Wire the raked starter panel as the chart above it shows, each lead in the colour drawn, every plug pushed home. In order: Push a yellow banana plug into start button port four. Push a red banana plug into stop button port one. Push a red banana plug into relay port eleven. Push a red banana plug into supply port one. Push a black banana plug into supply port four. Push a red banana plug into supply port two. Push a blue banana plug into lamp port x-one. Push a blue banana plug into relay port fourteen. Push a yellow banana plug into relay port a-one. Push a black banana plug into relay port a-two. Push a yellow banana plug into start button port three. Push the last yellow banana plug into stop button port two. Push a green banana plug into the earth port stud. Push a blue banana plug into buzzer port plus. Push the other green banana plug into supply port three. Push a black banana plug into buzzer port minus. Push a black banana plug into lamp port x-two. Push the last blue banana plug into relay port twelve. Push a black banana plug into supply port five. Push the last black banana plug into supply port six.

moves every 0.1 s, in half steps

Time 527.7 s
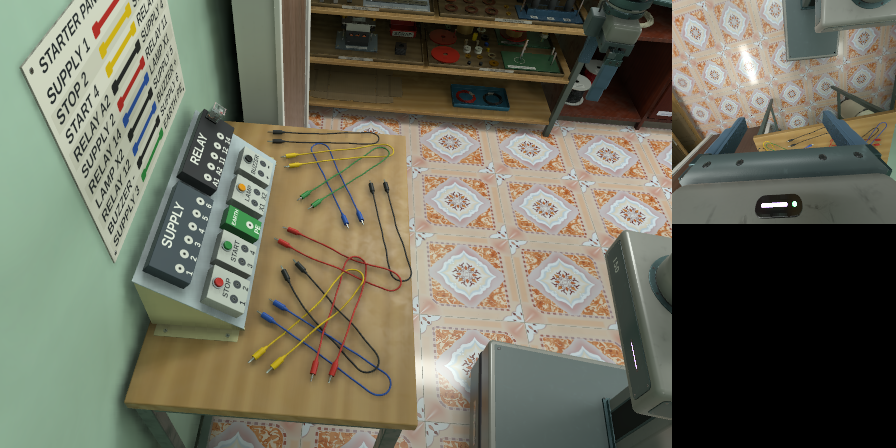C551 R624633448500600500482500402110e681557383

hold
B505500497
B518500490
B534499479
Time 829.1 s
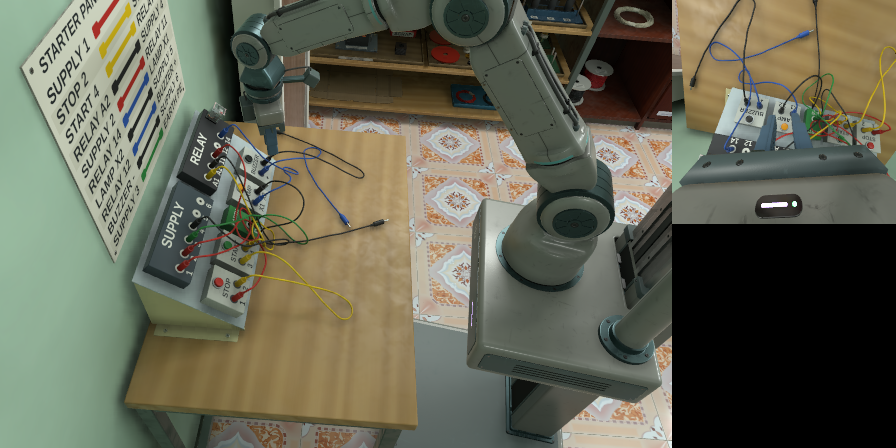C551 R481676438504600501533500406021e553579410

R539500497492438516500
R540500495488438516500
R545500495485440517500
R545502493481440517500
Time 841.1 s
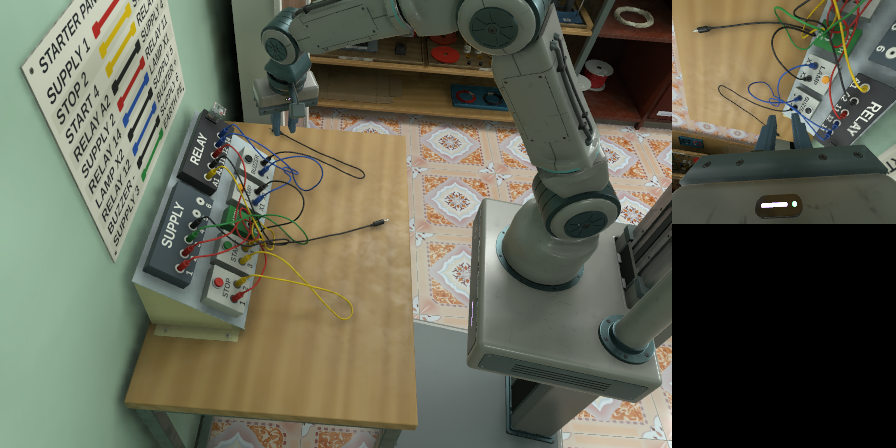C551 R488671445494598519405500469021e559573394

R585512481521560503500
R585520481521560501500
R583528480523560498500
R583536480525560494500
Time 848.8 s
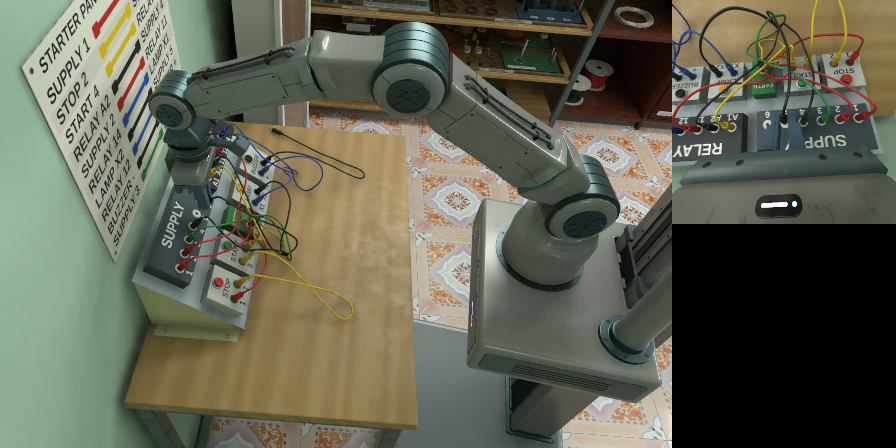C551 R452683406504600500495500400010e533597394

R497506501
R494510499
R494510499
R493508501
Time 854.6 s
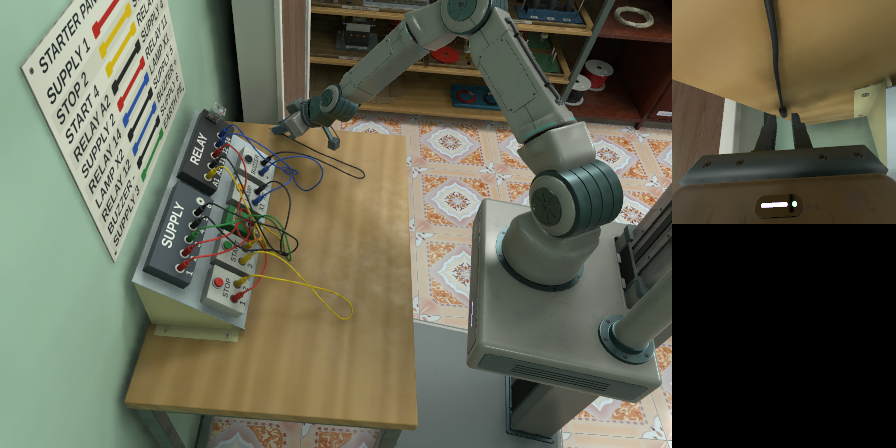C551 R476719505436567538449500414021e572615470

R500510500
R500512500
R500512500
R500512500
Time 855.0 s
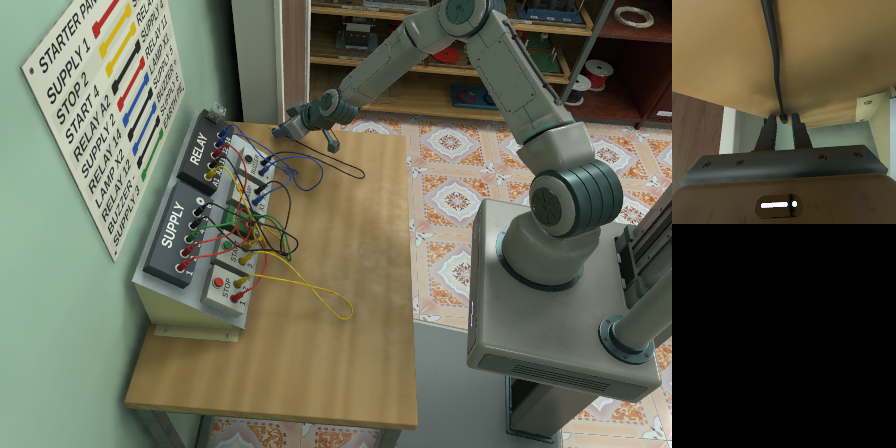C551 R476722505435567538449500414021e571617471

R500510500
R500500500
hold
hold
hold
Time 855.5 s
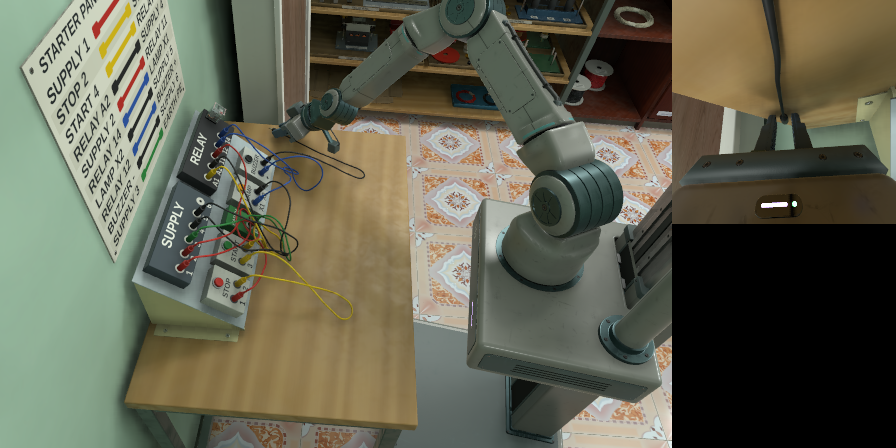C551 R476722505435566538449499414021e572617471

hold
hold
R501500498500500500479
hold
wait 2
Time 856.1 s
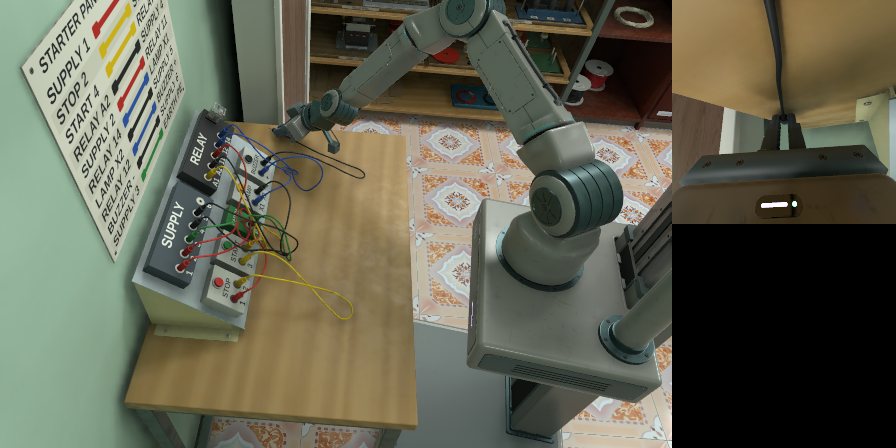C551 R476722505435566538449499414010e572617471

R500494500499498497500
R504470497498498495500
R508446493495496487500
R516426485488492474500
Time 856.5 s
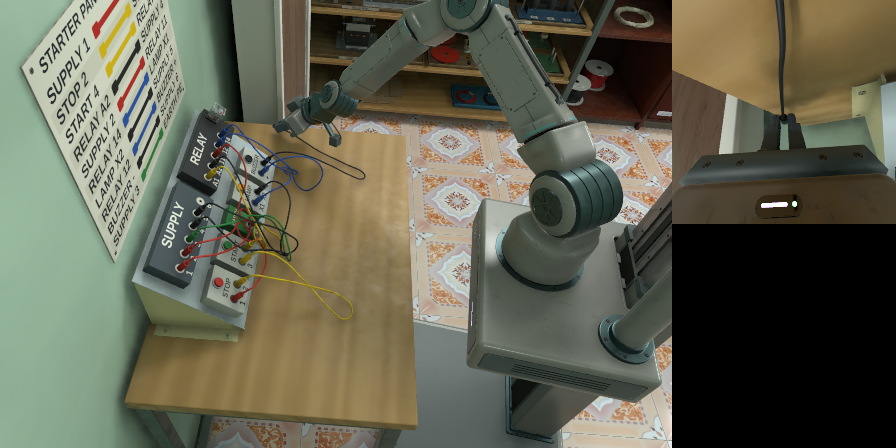C551 R477716505438570535451500413010e570609467

R522412477481488465500
R524400467479486461500
R524398458480484459500
R526406446482484458500
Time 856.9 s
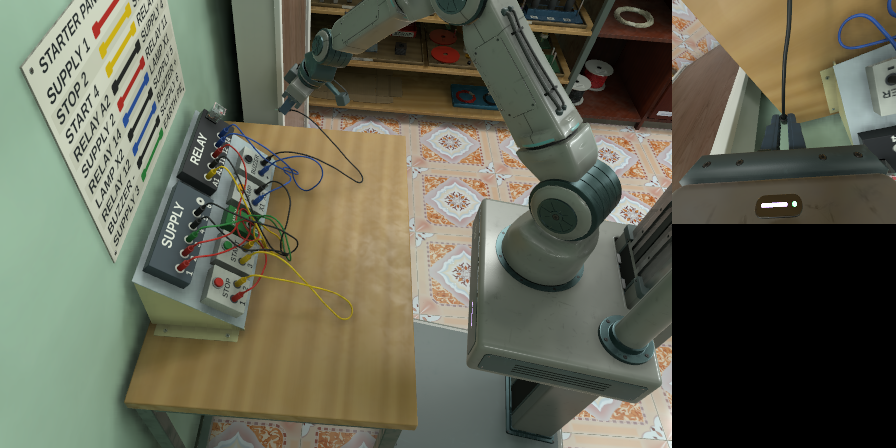C551 R482697498457588518461500408010e558590440

R529414434486484460500
R528418427487484463500
R526422424488484465500
R518438416491484469500
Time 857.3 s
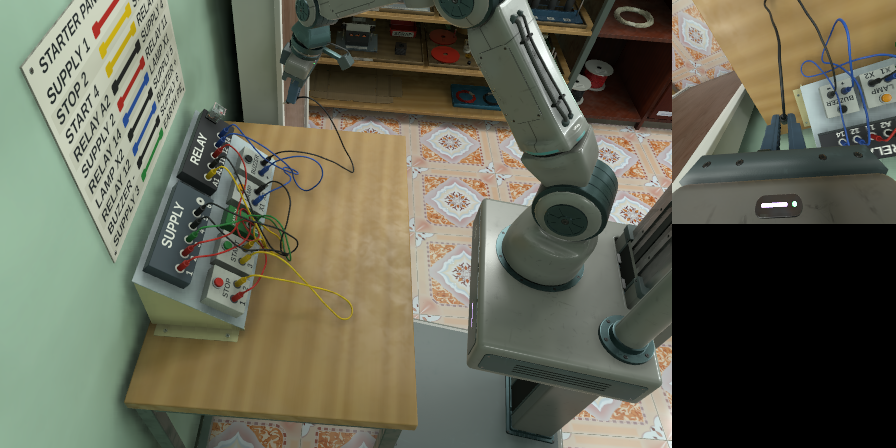C551 R488679483481598505473500404010e556582425

R509452407494484475500
R500466398496484480500
R495474394497486483500
R492478392496486485500
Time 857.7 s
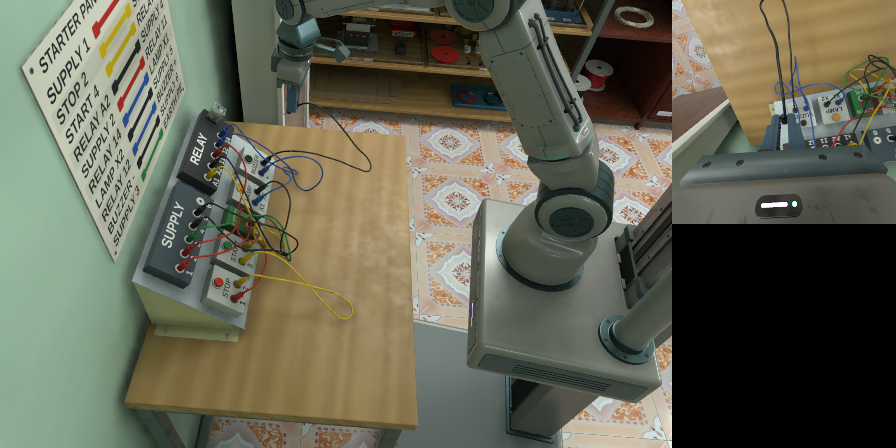C551 R489670461496600501484500401010e558577414

R489482393497488488500
R479488397498490490500
R466494400499492493500
R456500401499494493500
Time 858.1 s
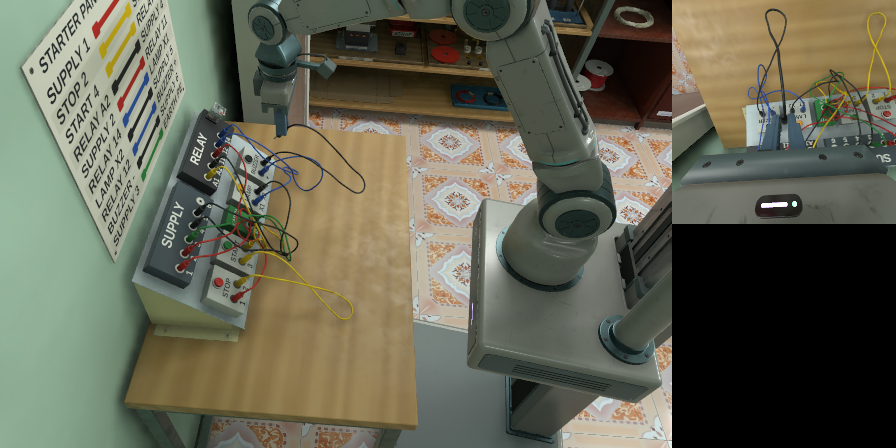C551 R484667439503600500492500400010e557575405

R451502403498494495500
R440506412499496497500
R430514424499496497500
R418526445
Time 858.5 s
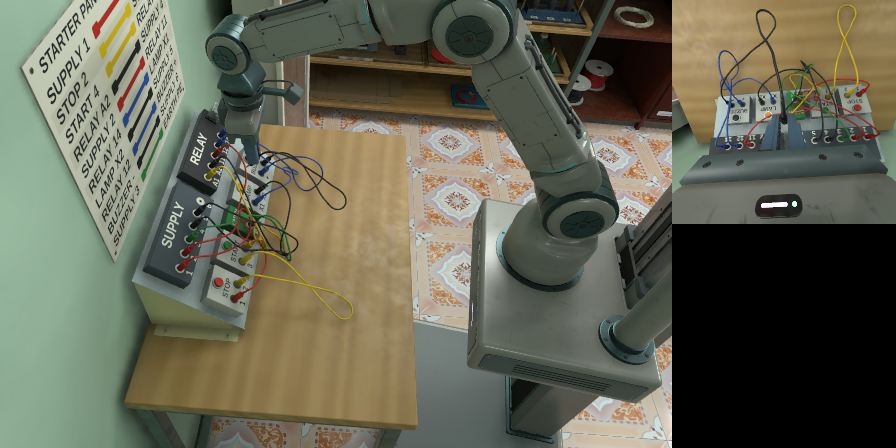C551 R472669420507600500495500400010e548581399

R412536462
R424546477
R445554489
R466548497
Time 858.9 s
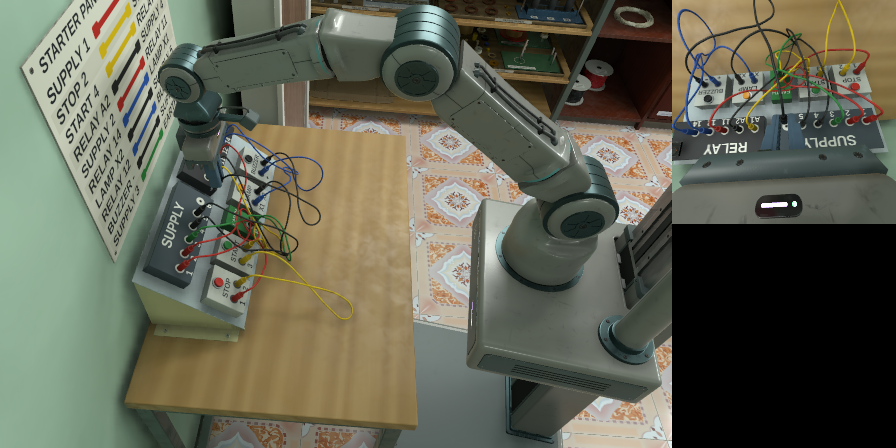C551 R456678414507600499496500400010e535595398

R478536500
R488518501
R497506501
hold
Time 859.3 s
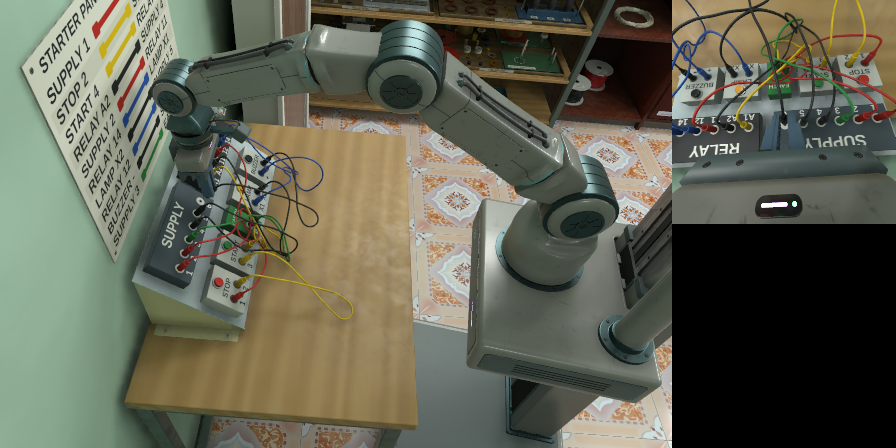C551 R453684414507600499495500400010e532599398

hold
hold
hold
R497502501
R493506501
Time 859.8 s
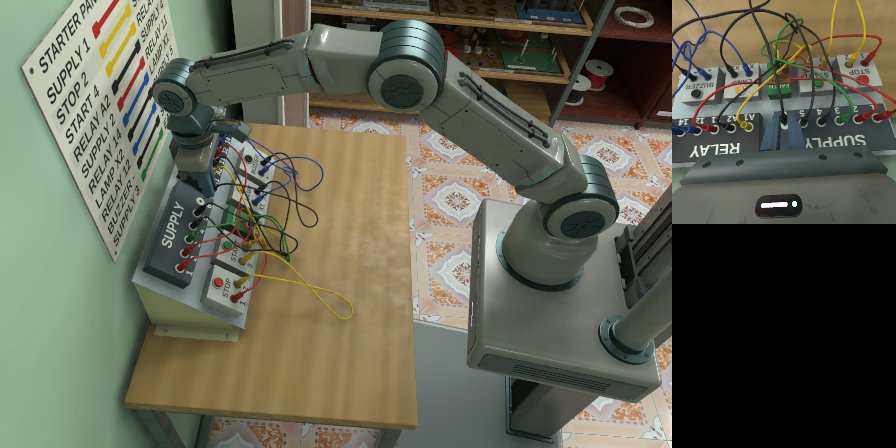C551 R453683414507600499495500400010e532599398

R493508501
R493508501
R493510501
R493510501
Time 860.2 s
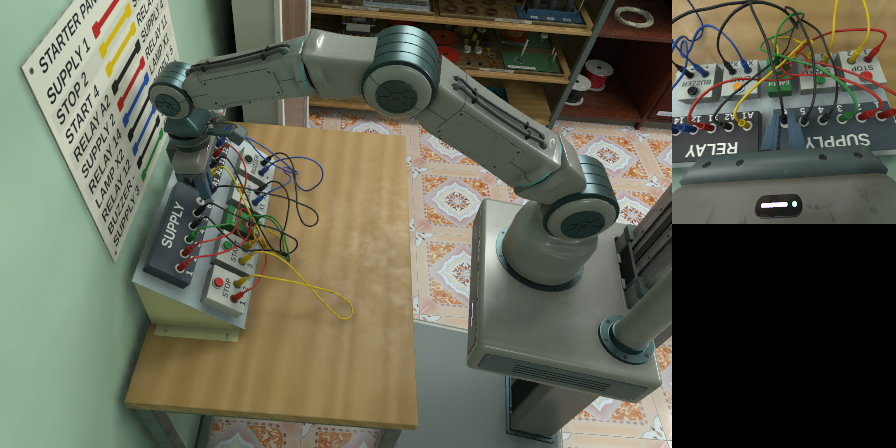C551 R451685414507600499495500400010e530602399

R493508501
R493508501
R491512500
R491512500
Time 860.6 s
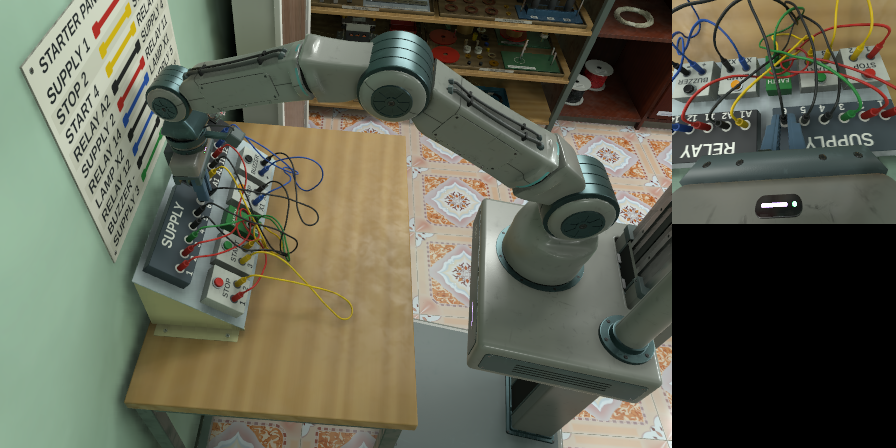C551 R450687414507600499495500400010e529604399

R491512500
R488516501
R486518502
R488516501
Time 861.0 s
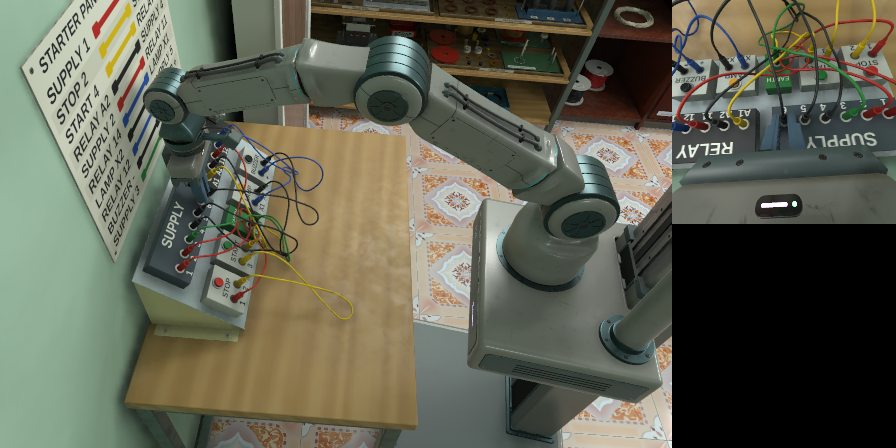C551 R449688414508600499495499400010e528606399

R488516501
hold
hold
R496508500501500503500
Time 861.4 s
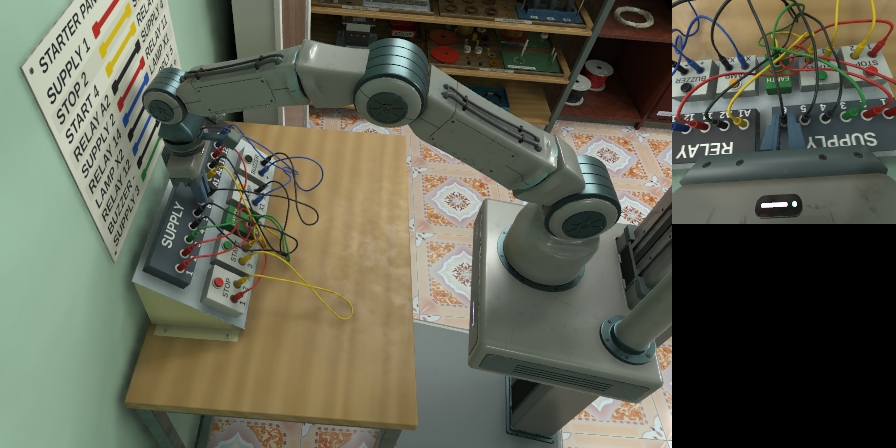C551 R449688414508600499495500400010e528607399

R500500500500500500511
hold
R502500501
hold
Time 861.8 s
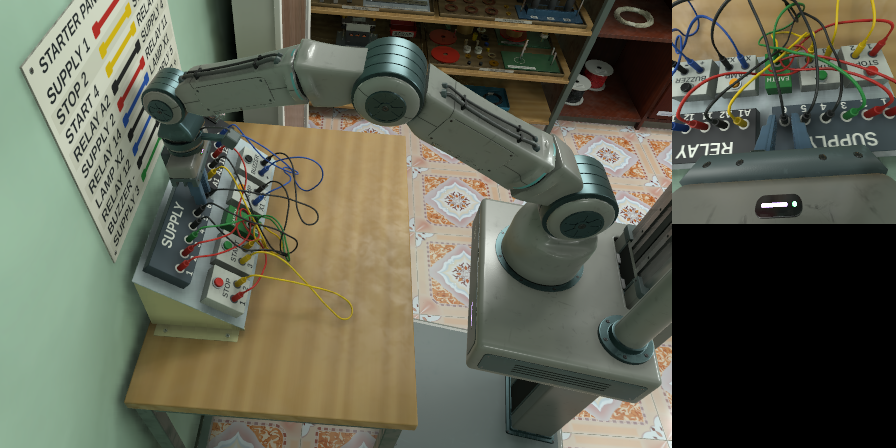C551 R449688414509600499495500400021e528606399

R500494500
R500474500502500501500
R504448500
R509422500
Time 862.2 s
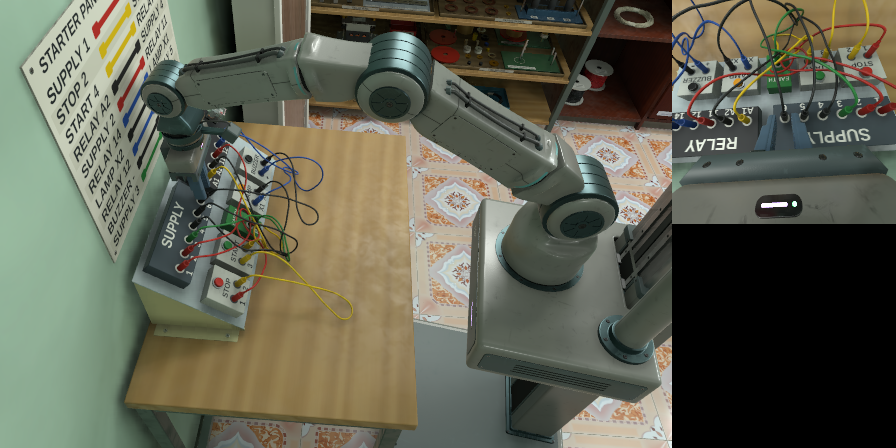C551 R449684414508600500495500400021e530603399

R513410500
R531416499499500502500
R556430498500500504540
R580446496502500505540
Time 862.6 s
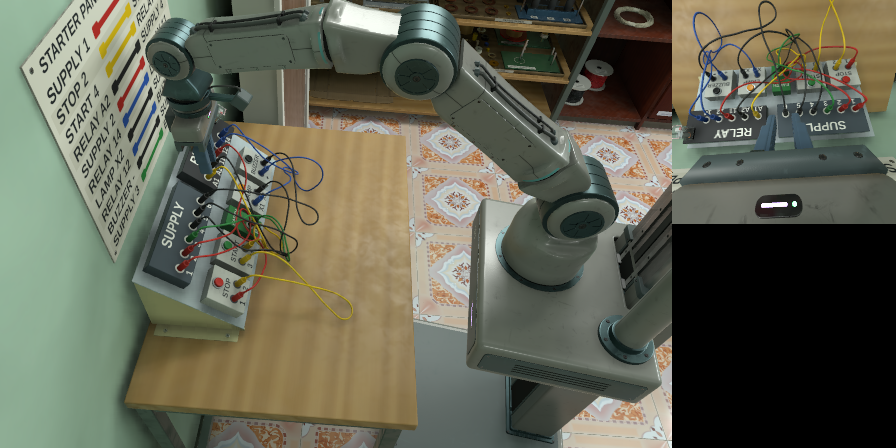C551 R456665414506600500495500400036e538591398

R588462496501500507540
R582474495499500506519
R569480495500500504500
R551486496501500503500
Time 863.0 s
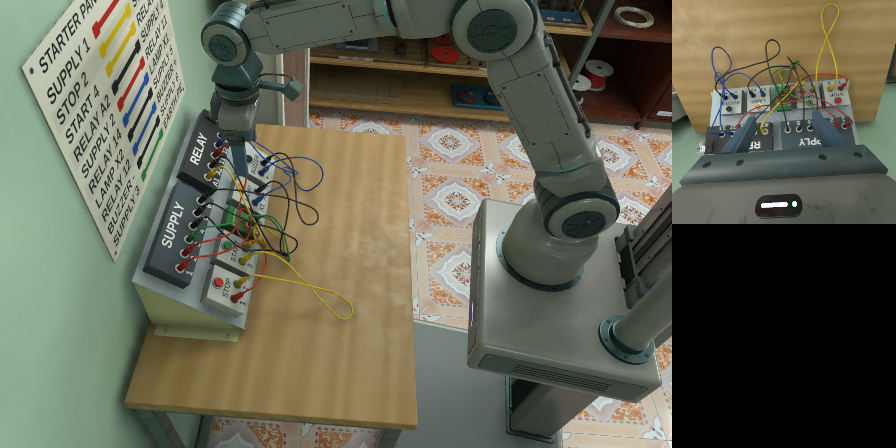C551 R474658413501600501495501400080e556575396

R537490498499500502500
R520494501
hold
hold
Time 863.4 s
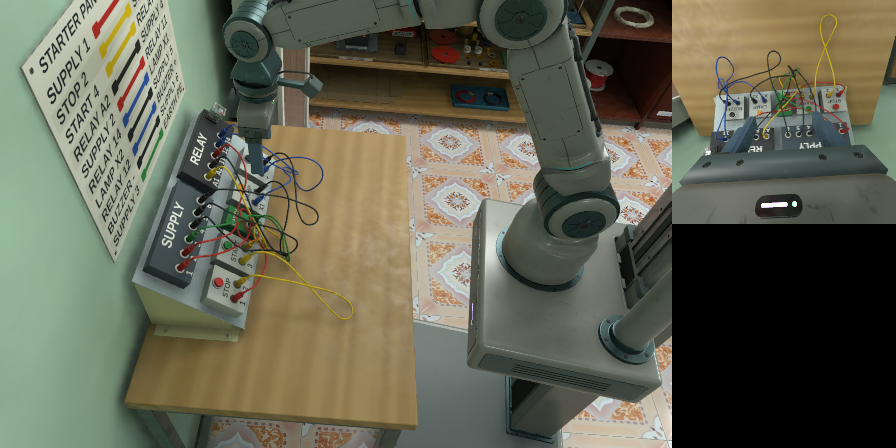C551 R479657413500600500495500400080e561571396

hold
hold
hold
hold
